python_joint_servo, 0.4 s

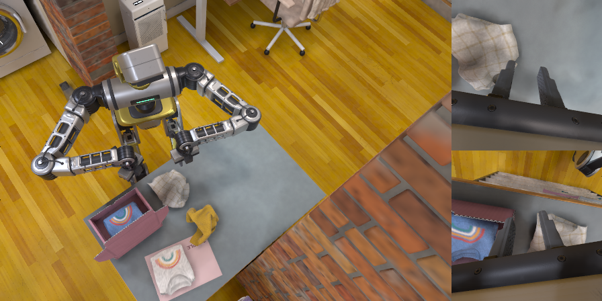R joints 84 42 -84 128 87 -94 41, 328 -124 111, 1 0 -100, -70 72 0, 36. L joints 87 36 -83 124 90 -96 97, 337 99 131, 1 0 -100, -17 99 0, 34. Torso joints 428. Base. Camera 921 -38 1546, -37 21 -90, 32 94 8
right.servo_j([1.471, 0.740, -1.471, 2.231, 1.527, -1.643, 0.713])
right.gripper.move(0.036)
left.servo_j([1.517, 0.636, -1.448, 2.158, 1.577, -1.674, 1.686])
left.gripper.move(0.034)
torso.move(0.428)
base.move(0.000, 0.000, 0.000)

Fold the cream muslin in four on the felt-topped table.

right.servo_j([1.458, 0.713, -1.477, 2.235, 1.515, -1.636, 0.794])
left.servo_j([1.507, 0.657, -1.450, 2.169, 1.578, -1.671, 1.727])
